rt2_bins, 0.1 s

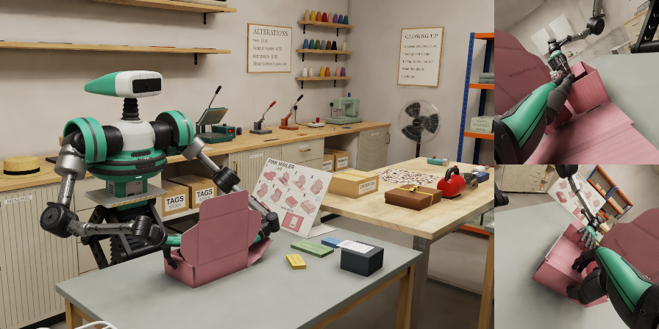R 441 -93 65, 1 28 -96, 3 96 28, 36, tips 15 22 124, 24 72 125, 7 73 125, -10 40 64, -21 40 58. L 447 131 9, -17 -49 -86, 2 87 -50, 28, tips 50 -106 75, 27 -144 97, 4 -153 102, -17 -145 97, -40 -124 84. Base. Camera 1655 -1031 726, -68 70 -21, 72 70 1

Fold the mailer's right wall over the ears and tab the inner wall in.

0 128 127 127 128 128 128 207 128 128 128 128 127 128 128 128 128 128 129 127 128 128 128 128 128 128 128 128 128 179 128 128 128 128 128 128 128 128 128 128 128 128 128 128 128 128 128 128
